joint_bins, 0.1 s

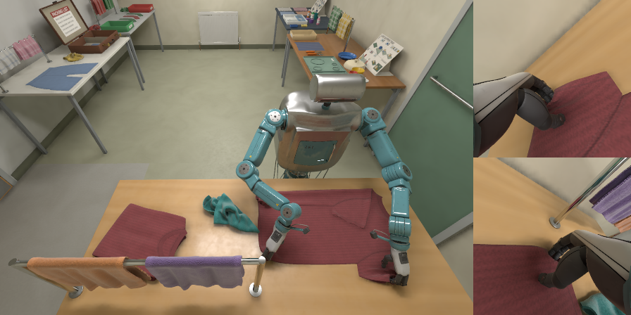R joints 68 32 -60 83 24 -92 84, 631 -276 816, 1 0 -100, 71 -71 1, 44, tips 15 19 124, 21 78 125, 4 79 125. L joints 75 18 -60 56 33 -63 44, 720 192 815, 1 -1 -100, -99 -14 -1, 38, tips 16 -23 124, 21 -76 125, 4 -76 125. Torso joints 233. Base. Camera 993 -434 1793, -70 0 -72, 1 100 -1

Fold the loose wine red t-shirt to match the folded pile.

128 128 128 128 128 127 128 126 129 130 128 128 126 128 128 127 128 127 129 128 130 128 127 129 132 128 128 128 128 129 127 128 129 128 128 128 128 128
